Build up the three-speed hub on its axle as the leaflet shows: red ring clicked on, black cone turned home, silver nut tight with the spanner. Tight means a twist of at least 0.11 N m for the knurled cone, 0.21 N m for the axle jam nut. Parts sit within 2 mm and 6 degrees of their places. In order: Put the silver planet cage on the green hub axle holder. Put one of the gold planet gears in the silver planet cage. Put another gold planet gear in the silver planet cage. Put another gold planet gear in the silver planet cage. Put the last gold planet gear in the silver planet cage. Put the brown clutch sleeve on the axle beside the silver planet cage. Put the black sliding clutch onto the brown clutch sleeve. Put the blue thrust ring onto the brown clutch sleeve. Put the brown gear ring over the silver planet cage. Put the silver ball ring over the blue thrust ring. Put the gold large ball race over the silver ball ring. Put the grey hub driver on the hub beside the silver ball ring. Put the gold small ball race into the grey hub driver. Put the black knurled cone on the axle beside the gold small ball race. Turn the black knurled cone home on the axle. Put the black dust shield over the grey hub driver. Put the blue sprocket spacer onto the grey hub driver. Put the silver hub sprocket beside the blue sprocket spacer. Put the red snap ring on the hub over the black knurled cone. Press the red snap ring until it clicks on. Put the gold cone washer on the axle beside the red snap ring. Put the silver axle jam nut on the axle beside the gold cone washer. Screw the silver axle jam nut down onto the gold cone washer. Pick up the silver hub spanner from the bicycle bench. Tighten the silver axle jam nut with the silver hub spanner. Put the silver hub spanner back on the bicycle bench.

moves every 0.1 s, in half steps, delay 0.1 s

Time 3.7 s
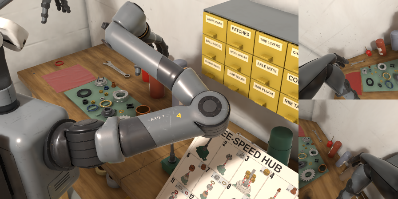C533 R495641520500600500550499587096t517487622i529606624m506607625r482607621e532630430 L410620581500600499450499413096t517513622i529394623m506393625r482393621e328624536

hold
R500496500 L500496500
R500484500e500484500 L500484500e500484500
R500468500e500466500 L500468500e499466499
R499454499e500456500 L499454499e500458500
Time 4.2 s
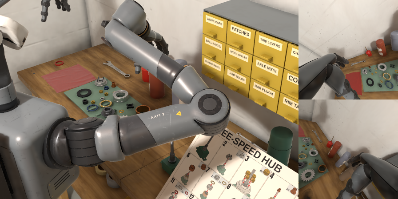C533 R495638521500600500550500587096t517487622i529606624m506607625r482607621e531628430 L410617581500600499450499413096t517513622i529394623m506393625r482393621e328622536

R500446497e499456504 L499446499e506456503
R500452500e500458503 L500452500e504458501
R500460500e500460500 L500460500e500460500
R500462500e500462500 L500462500e500462500
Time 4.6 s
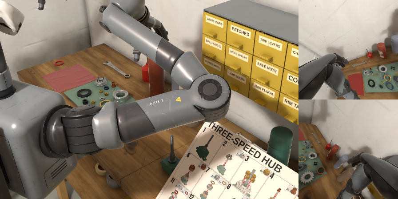C533 R495628520500600500550499587096t517487622i529606624m506607625r482607621e531619431 L410606581500600499450499413096t517513622i529394623m506393625r482393621e329613536

R500462500e500462500 L500462500e500462500
R500464500e500462500 L501464499e500462500
R500462500e501462499 L501462499e500462500
R500466500e500462497 L500464500e497462500
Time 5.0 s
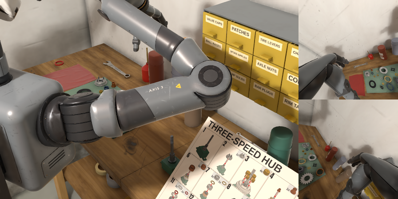C533 R495619520500600500550500587096t517487622i529606624m506607625r482607621e531610431 L410598581500600499450499413096t517513622i529394623m506393625r482393621e329604536

R500476500e501466496 L500476500e493466496
R500490500 L499490499
hold
R500500500
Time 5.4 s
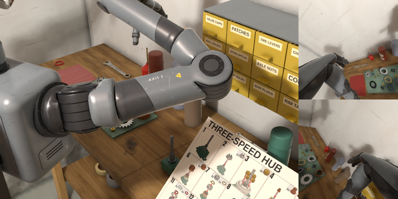C533 R495615520500600500550499587096t517487622i529606623m506607625r482607621e531604430 L410594581500600499450499413096t517513622i529394623m506393625r482393621e328598536

hold
hold
B500500499
B499500493
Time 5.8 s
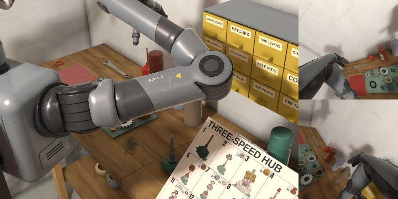C533 R495615521500600500550500587096t517487622i529606623m506607625r482607621e531604430 L410594581500600499450499413096t517513622i529394623m506393625r482393621e328598536

L500500500 B498500483
B496500470
R504500496 L504498499 B494500458
B493500448
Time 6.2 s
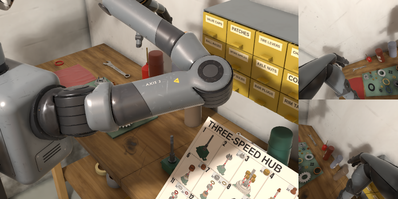C533 R499615514501600500555500583096t517487622i529606623m506607625r482607621e531604424 L419594580500600499445499416096t517513622i529394623m506393625r482393621e332598538

R503498494 L506498494 B492500440
B491501433
B491501428
B490501425
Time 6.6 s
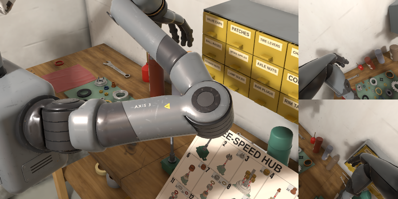C533 R511615490500600500570500571096t517487622i529606623m506607625r482607621e526604398 L445594570499600499430499428096t517513622i529394623m506393625r482393621e351598546

R500500497 B490501423
B490501422
B490501424
B490501428
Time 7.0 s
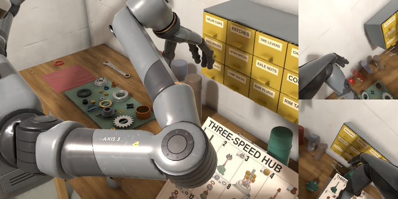C533 R520615459500600500585500553096t517487622i529606623m506607625r482607621e512604366 L474594553499600499416499446096t517513622i529394623m506393625r482393621e377598551

B491501433
B492501441
B493501450
R500500503 B494500459
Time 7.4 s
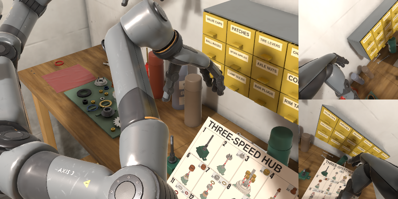C533 R521615432501600500593499536096t517487622i529606623m506607625r482607621e494604341 L494594533499600500407499464096t517513622i529394623m506393625r482393621e400598551

L497500503 B496500469
R499498504 B498500480
L499500504 B498500492
R500500506 L500500506 B491500499
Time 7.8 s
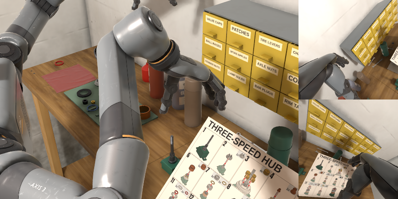C533 R520615421501600500596499528096t517487622i529606623m506607625r482607621e484604331 L502594523499600500404499472096t517513622i529394623m506393625r482393621e411598549

B478500501
B464500501
L482492493 B456500501
B458500501
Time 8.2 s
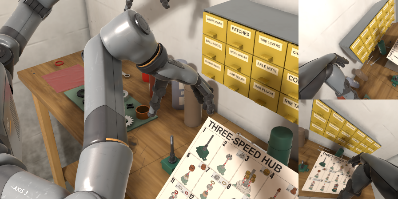C533 R511616419500600500596500528096t517487622i529606623m506607625r482607621e475604329 L493595521498600499404498472096t517513622i529394623m506393625r482393621e402598546

B468500501
B483500501
B496500505
B501500514
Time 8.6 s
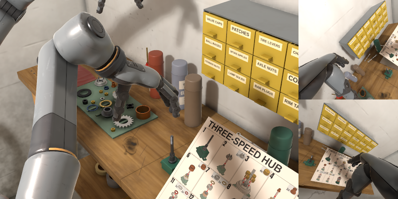C533 R496614415502600500596498528096t517487622i529606623m506607625r482607621e462604325 L477593517500600500404500472096t517513622i529394623m506393625r482393621e388598542

B501500527
L489496500 B501500539
R483492500 B500500550
B500500559
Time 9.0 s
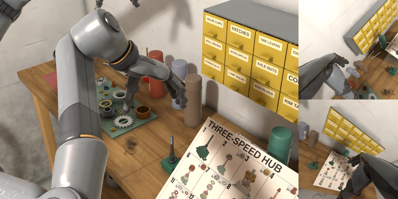C533 R498615427500600500593500536096t517487622i529606623m506607625r482607621e469604332 L470594527499600500407499463096t517513622i529394623m506393625r482393621e380598544

L500502506 B500500566
R507504504 B500500572
B500500575
R497498500 B500500576
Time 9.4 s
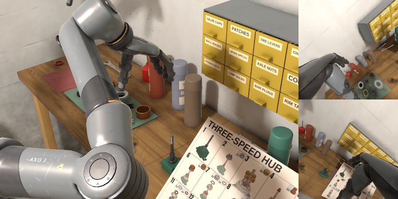C533 R493615454500600500584500555096t517487622i529606623m506607625r482607621e483604354 L445594546499600499417499445096t517513622i529394623m506393625r482393621e354598543

B500500577
B500500574
B500500570
B500500563
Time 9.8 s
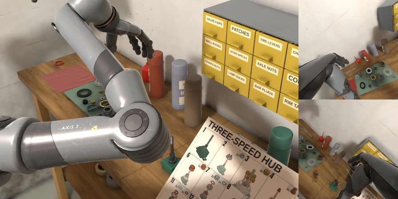C533 R480615481501600500569499572096t517487622i529606623m506607625r482607621e494604382 L412594560500600499431499427096t517513622i529394623m506393625r482393621e325598536

B500500554
B500500544
L501498496 B500500534
R501500496 B500500522
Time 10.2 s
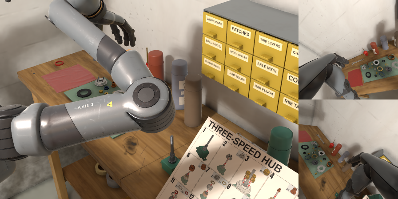C533 R468615498500600500557500582096t517487622i529606623m506607625r482607621e498604404 L389594565500600499443499418096t517513622i529394623m506393625r482393621e304598527

L504500499 B500500510
R506500497 L507500499 B506500501
B518500498
B531500498
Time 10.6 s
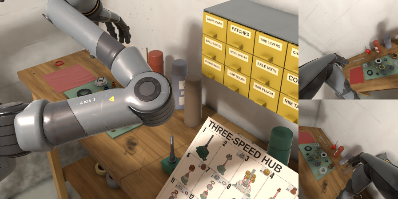C533 R466614501501600501554499584096t517487622i529606623m506607625r482607621e499604409 L385593566500600499446499416096t517513622i529394623m506393625r482393621e301598525

B543500499
L506508517 B551500499
B555500499
B553500499
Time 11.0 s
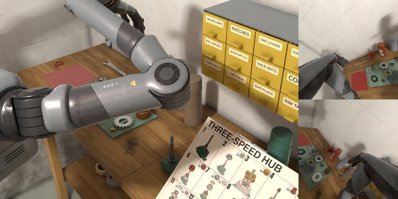C533 R478615518500600500555499584096t517487622i529606623m506607625r482607621e508604424 L397594584500600499446499416096t517513622i529394623m506393625r482393621e310598540

B548500500
B538500500
B526500500
B511500499
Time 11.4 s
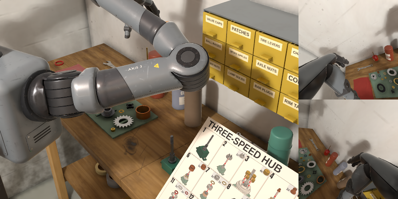C533 R489615535500600500555500584096t517487622i529606623m506607625r482607621e520604441 L408594600499600499446499416096t517513622i529394623m506393625r482393621e322598558

B502500492
B499500477
R499496490 L499496490 B499500459
B500500444
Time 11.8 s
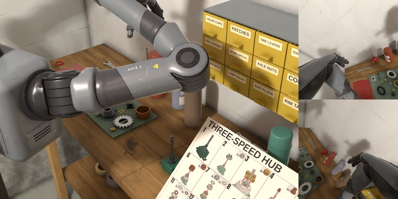C533 R492614531501600500558499581096t517487622i529606623m506607625r482607621e521604440 L414594600500600499442499419096t517513622i529394623m506393625r482393621e327598562

L514502503 B500500436
R507504501 B500500433
R500500497 B500500436
B500500445
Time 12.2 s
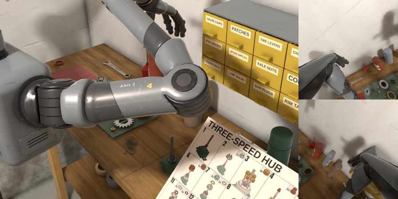C533 R508615510500600500573500569096t517487622i529606623m506607625r482607621e517604416 L445594593499600499427499431096t517513622i529394623m506393625r482393621e349598572

B500500458
L494500503 B500500475
R499500507
L496502507
